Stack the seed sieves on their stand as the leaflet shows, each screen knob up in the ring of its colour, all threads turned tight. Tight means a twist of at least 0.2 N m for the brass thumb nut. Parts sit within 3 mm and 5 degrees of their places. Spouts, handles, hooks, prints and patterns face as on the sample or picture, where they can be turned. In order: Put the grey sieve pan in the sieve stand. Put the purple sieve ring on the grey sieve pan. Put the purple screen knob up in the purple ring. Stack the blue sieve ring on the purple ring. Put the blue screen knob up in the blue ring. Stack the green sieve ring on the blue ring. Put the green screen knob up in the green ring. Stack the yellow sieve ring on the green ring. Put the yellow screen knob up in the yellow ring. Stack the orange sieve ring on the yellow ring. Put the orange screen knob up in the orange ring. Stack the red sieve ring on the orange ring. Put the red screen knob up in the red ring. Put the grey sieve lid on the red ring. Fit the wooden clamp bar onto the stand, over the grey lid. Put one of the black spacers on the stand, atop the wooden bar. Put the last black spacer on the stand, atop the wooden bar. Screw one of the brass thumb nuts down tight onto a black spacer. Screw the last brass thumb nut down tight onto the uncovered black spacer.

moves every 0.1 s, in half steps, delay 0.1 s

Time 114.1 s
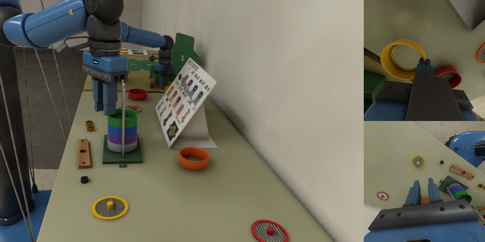C522 R465563412500600500421500561022e396526447 L487607623501600500426501433004e418530581

L461442424
L460456415500504502500
L459464411500506502500
L461466408498506501500
L468468405498504500500
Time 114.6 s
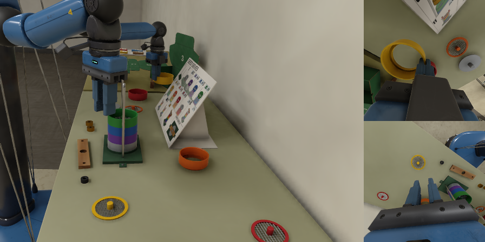C522 R465563412500600500421500561022e396526447 L476593601500600501423501436004e400534570

L473470404498504500500
L479474402500506502500
L487478398500506502500
L491482397498506500500
L495484396498506500500
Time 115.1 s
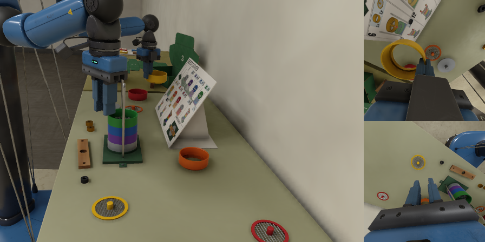C522 R465563412500600500421500561022e396526447 L471585574500600501420501440004e391534567

L497484396
L499482397498504500500
L500482395498506500500
L502482395498506500500
L502482395500506502500
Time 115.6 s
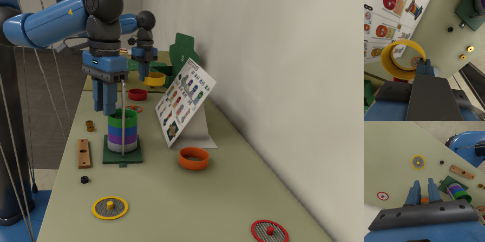C522 R465563412500600500421500561022e396526447 L470580546501600501417501444004e395534567

L502482395500506502500
L504484396498504500500
L504488394498504500500
L502490393498506500500
L498492394
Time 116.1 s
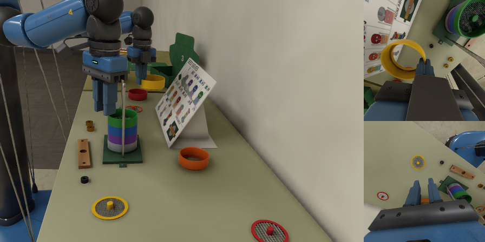C522 R465563412500600500421500561022e396526447 L471576517500600501415501448004e406533559

L490494394500504500500
L481494396500506500500
L467496403
L451500409498504501500
L438510420498504501500
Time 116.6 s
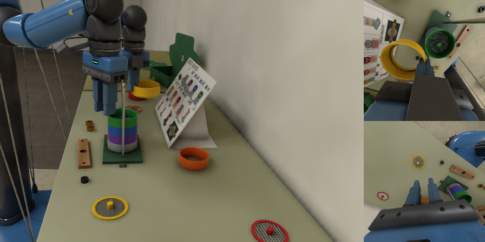C522 R465563412500600500421500561022e396526447 L465575489500600501413501451004e412530546

L434524436498504500500
L449536458
L469542478500502500500
L485532492
L494516499
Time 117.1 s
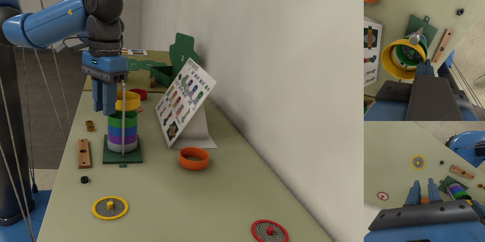C522 R464563412500600500421500561022e396526447 L452583477500600501411501454004e409530543

L500506500
hold
hold
hold
L498508500
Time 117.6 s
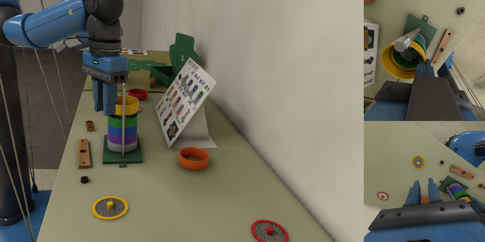C522 R465563412500600500421500561022e396526447 L452585476500600500411500454004e409530544

L498516500
L500518502
L500514502
L500510500
L500508500
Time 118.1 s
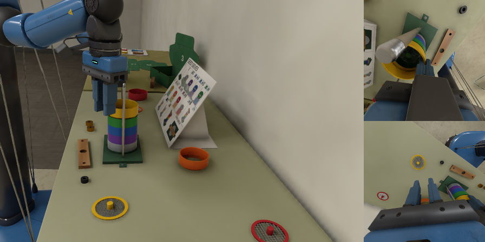C522 R465563412500600500421500561022e396526447 L452589477500600500411500454004e409530544

hold
hold
L500502500500500500518
R498502500500500500520 L500500500
R486510498 L500486502
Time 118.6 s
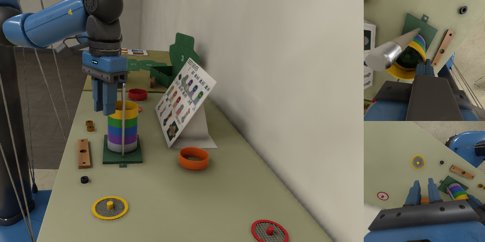C522 R464564412500600500421500561022e396526447 L452589476500600500411500454007e409530544

R472522497 L500470502
R455534497 L498460500
R443544496 L501458502
R437548494 L522462518500504500500
R439546495 L547472535500506502500
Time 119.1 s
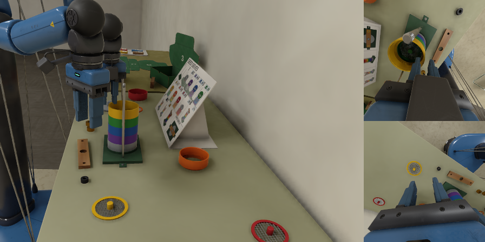C522 R452574411500600500421500561042e384530451 L454580478501600500411500455022e409530544

R451538498 L564482549500506502500
R467528500 L574490558500506500500
R484514500 L575496562500508498500
R494504499 L568502565502508499500
L557514570502508500500
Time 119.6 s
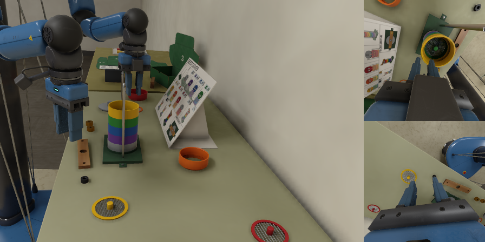C522 R444580410500600500421500561042e378532453 L473577494500600500408500461022e415530548

L543526575500508500500
L521536571500508498500
L502542565500506498500
L494538550500504500500
L492528533500504500500
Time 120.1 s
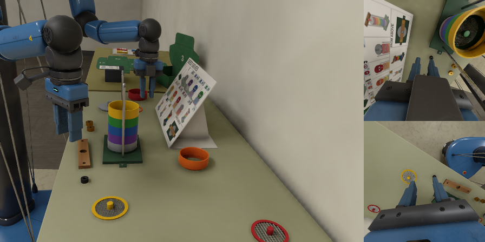C522 R444580410500600500421500561042e378532453 L478587512500600499406499467022e411532556

L494514515
hold
hold
hold
hold
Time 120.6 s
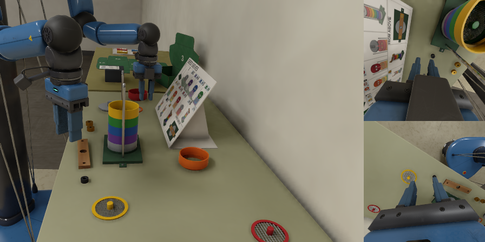C522 R444580410500600500421500561042e378532453 L477589514500600500405500468022e410532557

hold
R500500502
R500500502
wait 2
B500499503
B501495513
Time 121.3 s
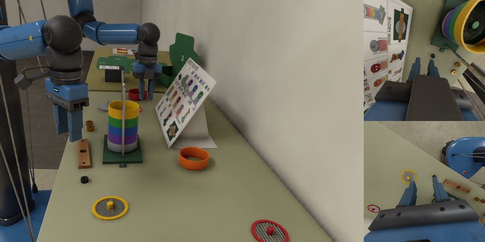C522 R444580410500600500421500561042e378532453 L477589514500600500405500468022e410532557

B503489528
B505484542
B507480553
B508477561
B509474567
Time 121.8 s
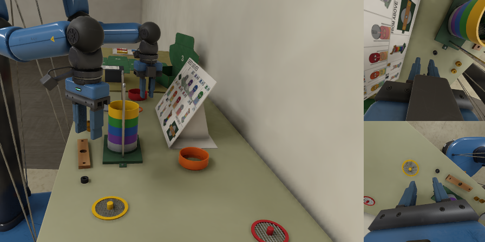C522 R459580416500600500413500549042e389532448 L477589523500600500411500455022e403532556

B509473571
L500500502 B509473572
B509475569
B508477563
B506480554
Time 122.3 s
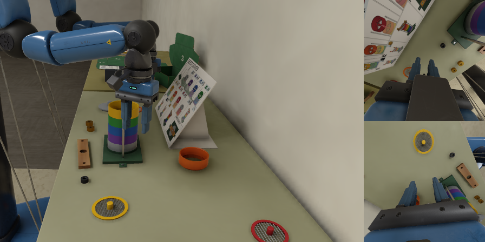C522 R485580431500600500403500524042e409532444 L474589539500600500426500433022e394532551

B505484543
B504489530
B502494516
hold
hold
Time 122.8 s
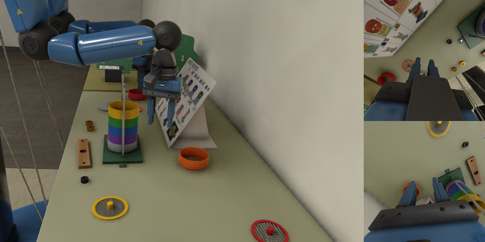C522 R496580440499600500401499512042e417532444 L471589547500600500435500424022e391532549

hold
hold
hold
hold
R489510485
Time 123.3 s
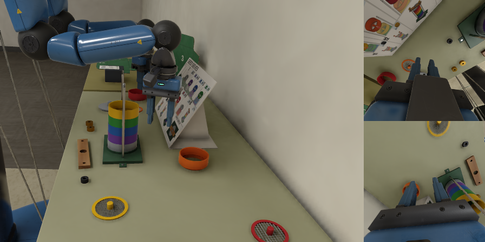C522 R495580441500600500401500512042e416532444 L471589547500600500435500424022e391532549

R475522469
R463534451
R456544439
R451548434
R449550431
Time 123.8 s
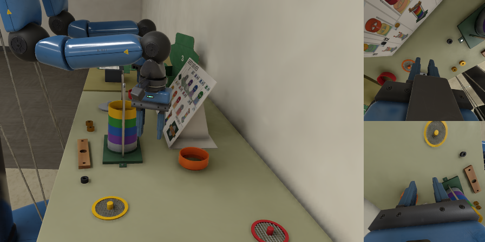C522 R487589428500600500401500512042e407534442 L471589547500600500435500424022e391532549

R451552434
R453554434
R452558436498502500500
R455560441
R466554454
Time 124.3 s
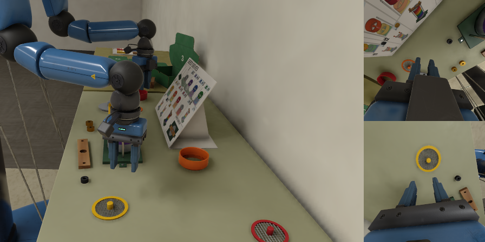C522 R472606409500600500401500513042e401534442 L471589547500600500435500424022e391532549

R479544470
R489528485
R497514495500500500500
hold
R500500500
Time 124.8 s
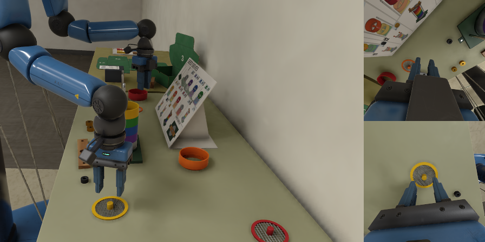C522 R469613404500600500401500513042e402534442 L471589547500600500435500424022e391532549

hold
hold
R500520500
R500540500
R500542500
R500534498500500500460
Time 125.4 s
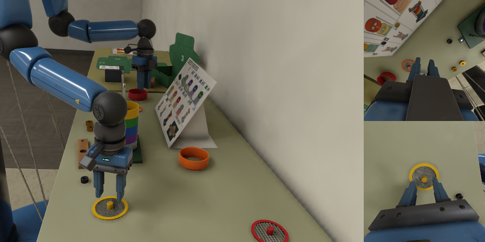C522 R469619404500600500401500513042e404534441 L471589547500600500435500424022e391532549

R500524498500500500460
R500514500498500500460
hold
R500500502500500500468
hold
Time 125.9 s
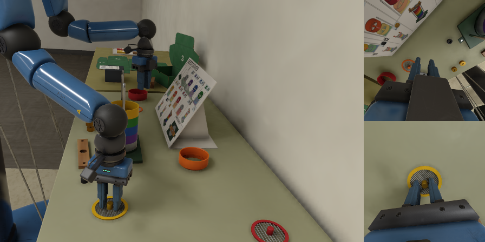C522 R469623404500600500401500513014e405534440 L471589547500600500435500424022e391532549

hold
hold
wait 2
R498480500
R498458501
R492440515500502500500
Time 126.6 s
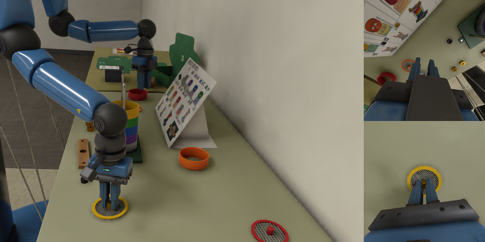C522 R469620404500600500401500513014e403534441 L471589547500600500435500424022e391532549

R488430530500506500500
R478428552500508500500
R470428569502510500500
R464432577502510500500
R462438583502508500500
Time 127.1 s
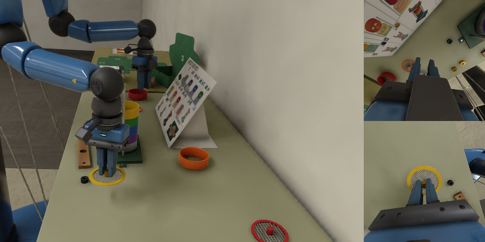C522 R464601417500600500402500519014e388534448 L471589547500600500435500424022e391532549

R462444585502506500500
R463446588502508500500
R463448590502508500500
R465452590502506500500
R470456594502504500500
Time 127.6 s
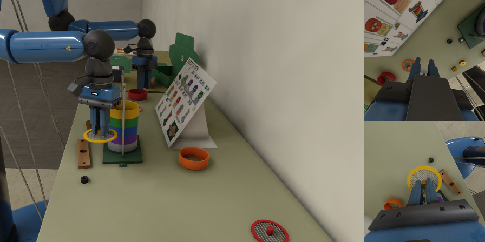C522 R454586441500600500403501526014e373531445 L471589547500600500435500424022e391532549

R477460597502504500500
R489466602502504500500
R506476605501504502500
R530486601
R551496591502502500500
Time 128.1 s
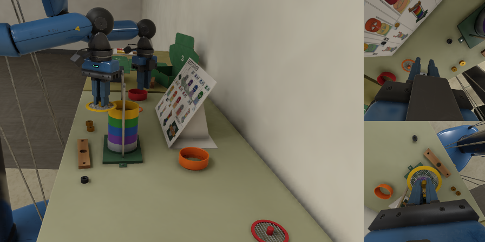C522 R451577468500600499404500529014e381533437 L471589547500600500435500424022e391532549

R555506570
R546514547
R527512525
R510508511
R503504503
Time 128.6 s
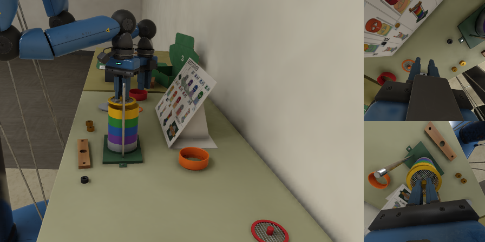C522 R462579482500600500405500530014e393534442 L471589547500600500435500424022e391532549

hold
hold
hold
hold
R500508500
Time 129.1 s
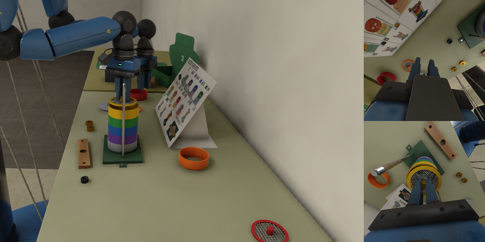C522 R462579482500600500405500530014e394534443 L471589547500600500435500424022e391532549

R498516500
R498518500
R500516500500502500500
R500516500
R500522500
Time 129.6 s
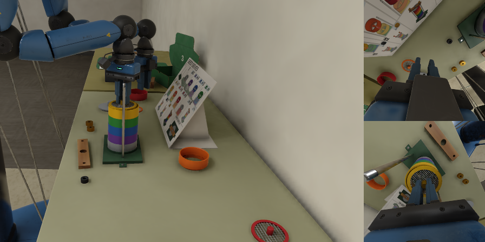C522 R462583482499600500405499530014e394534443 L471589547500600500435500424022e391532549

R500528498
R500526498
R500518500
R500516500
hold
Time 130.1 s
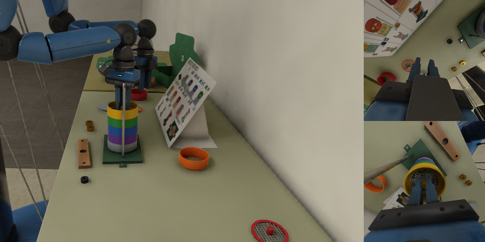C522 R462589482500600500405500531014e393534442 L471589547500600500435500424022e391532549

R498504500
hold
hold
R498504500498498501520
R498504500
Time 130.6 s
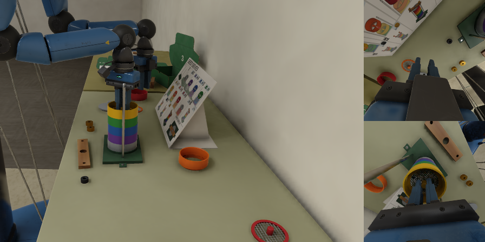C522 R462589482501600501405501530014e392534442 L471589547500600500435500424022e391532549

R498504500500500502500
hold
hold
hold
hold
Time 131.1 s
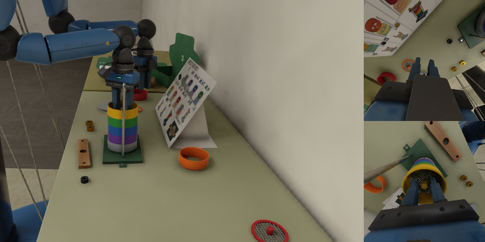C522 R462590482500600500405500530034e392534442 L471589547500600500435500424022e391532549

hold
R500490500
R500474500
R500462500
R500456500
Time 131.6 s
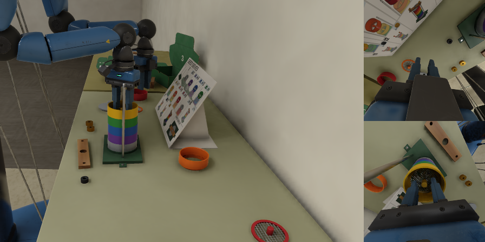C522 R462586482500600500405500530034e393534442 L471589547500600500435500424022e391532549

R516460496500496502497
R542470488500486502500
R567484480500480500500
R583498474500480500500
R587512473498478500500
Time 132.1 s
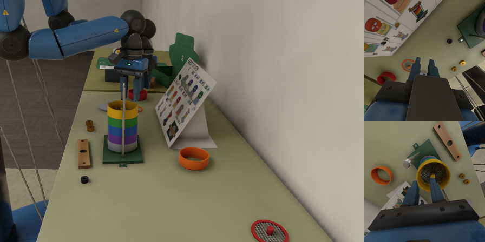C522 R473578478500600500402500519031e403534447 L471589547500600500435500424022e391532549

R585526472498478500500
R581540473500480498500
R576548476500480498500
R570556476500480498500
R566562477499480498500
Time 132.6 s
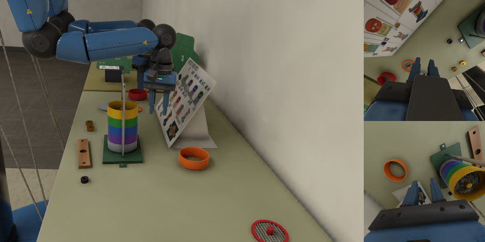C522 R496588471499600500400499499031e420531450 L471589547500600500435500424022e391532549

R561568478498480500500
R559570480500480500500
R548566483500482498500
R532558489500488498500
R516542496500492498500
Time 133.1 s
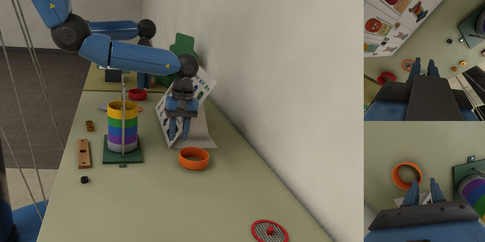C522 R511606466499600500402499482031e437524452 L471589547500600500435500424022e391532549

R504522499
R500508500
hold
hold
hold
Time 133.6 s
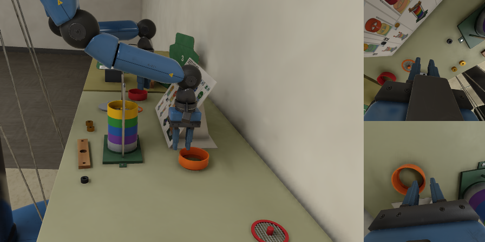C522 R512611465500600500402500479031e439524452 L471589547500600500435500424022e391532549

R500520500
R500540500
R500542500498498500500
R500534500498498500469
R500524502
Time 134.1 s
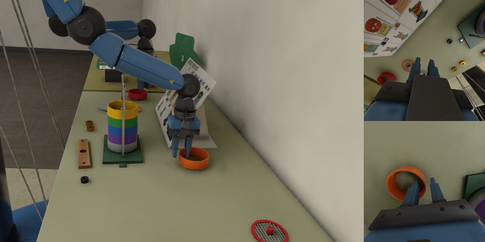C522 R512619465500600499402500478031e445520453 L471589547500600500435500424022e391532549

R500514500
R500506500
hold
hold
hold
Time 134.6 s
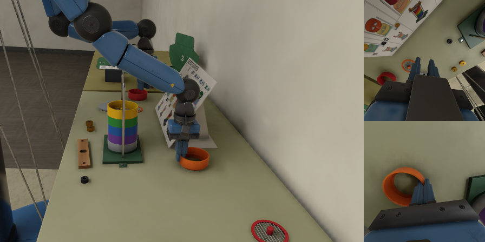C522 R513621466500600499402500478004e447519454 L471589547500600500435500424022e391532549

hold
hold
R500480500502500500500
R500460498
R506452493
R513452489
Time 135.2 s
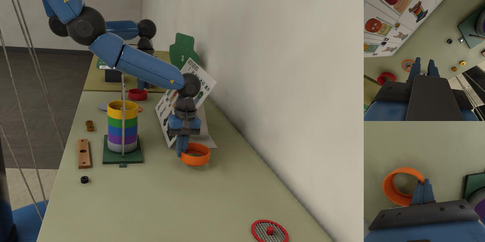C522 R513614465500600500402500478004e442522452 L471589547500600500435500424022e391532549

R518450484
R523450481
R520458485
R515468489
R508482494
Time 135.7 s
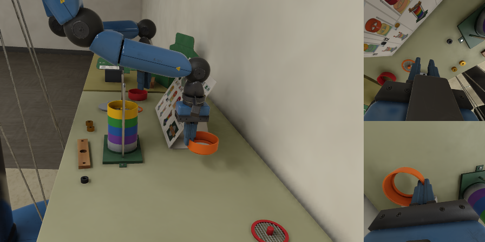C522 R519602461500600500402500478004e442522451 L471589547500600500435500424022e391532549

hold
hold
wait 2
B499501499
B494504494
B485509486
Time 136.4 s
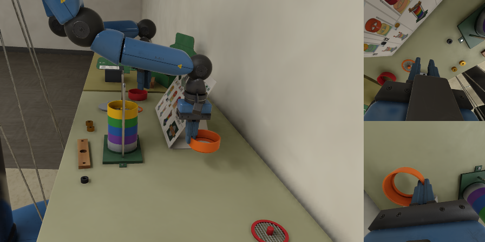C522 R518602460500600500402500479004e441522450 L471589546500600500434500424022e391532549

R496496501500500498500 B475516476
B467523467
B461527460
B457529457
B456529456
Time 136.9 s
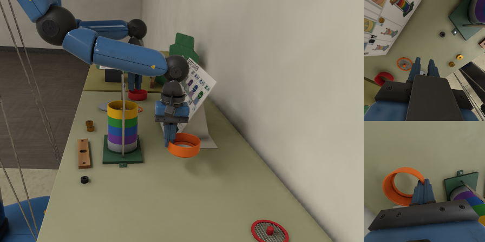C522 R495602450500600500400500490004e414522449 L458589541500600500426500433022e377532554

B459528458
B464525462
B471520469
B479514478
B489507489
